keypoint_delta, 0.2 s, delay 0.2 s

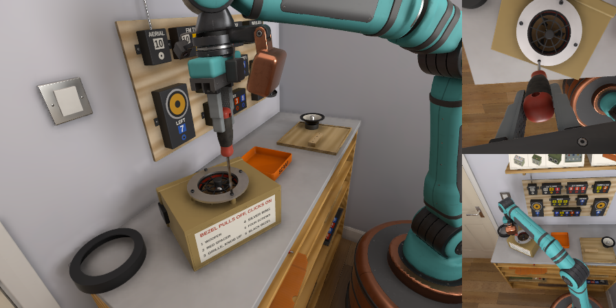R -30 161 448, 0 100 0, 43 0 90, 30. Camera 1301, -5 46 89, 99 10 0

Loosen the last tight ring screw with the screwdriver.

R499505500516499506484499497
